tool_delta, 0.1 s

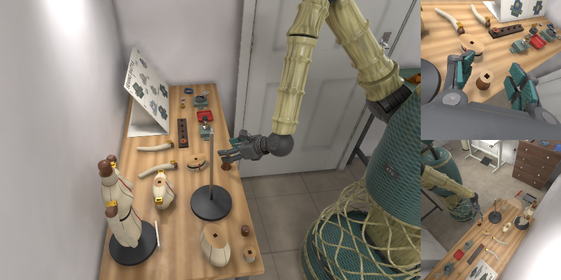R 73 733 752, -66 59 47, 58 0 82, 70. Base. Camera 1614, 0 67 74, 100 0 0

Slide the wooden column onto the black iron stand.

R485500519499499501500 B500500500
